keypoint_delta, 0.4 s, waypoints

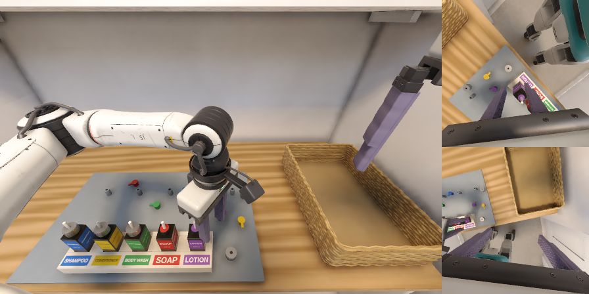R 277 171 169, 0 100 0, 94 0 -34, 128. L -20 392 211, -1 100 0, -55 -1 -84, 50. Base. Head 20 37. Camera 563, 0 60 80, 100 0 0

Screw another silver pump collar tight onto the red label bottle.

R500499500500499501500499501 L546577496553501491455499512 B500500500
